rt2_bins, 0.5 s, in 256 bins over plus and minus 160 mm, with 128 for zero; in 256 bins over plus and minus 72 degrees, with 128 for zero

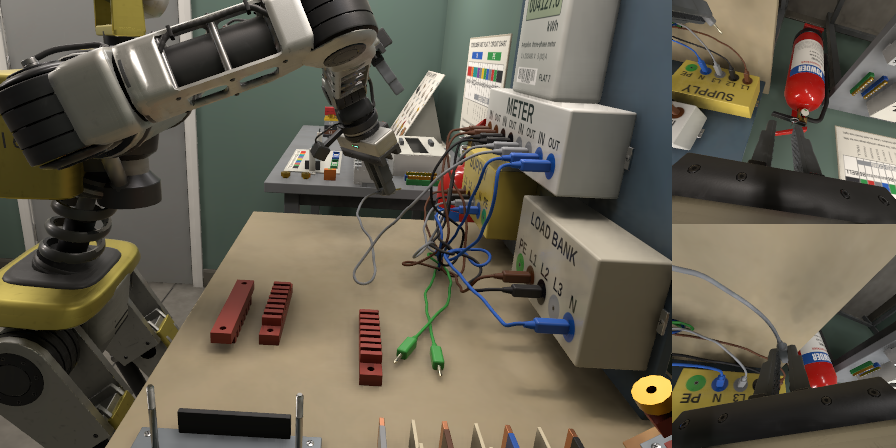R 447 156 98, 42 28 -86, -55 83 -1, 12. L 482 327 266, 64 -5 -77, 8 100 0, 22. Base. Camera 306 -764 334, 5 95 -32, 100 -4 4

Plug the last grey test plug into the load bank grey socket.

0 103 81 204 129 128 114 255 128 128 128 128 128 128 205 128 128 128
